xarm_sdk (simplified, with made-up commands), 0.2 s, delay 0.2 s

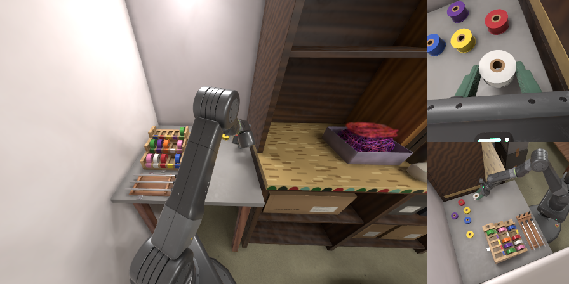R 425 -610 53, 63 -44 -64, -67 -72 -17, 55. Base. Camera -97 -52 618, 66 -45 -60, -56 -83 0
arm.set_servo_cartesian([425.1, -609.6, 53.0, -165.0, -48.7, -54.4])
arm.set_gripper_position(427)
base.move(0.0, 0.0, 0.0)

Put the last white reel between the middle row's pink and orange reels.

arm.set_servo_cartesian([450.3, -550.5, 92.7, -149.4, -35.2, -67.8])
arm.set_gripper_position(390)
base.move(-0.1, 0.0, 0.0)
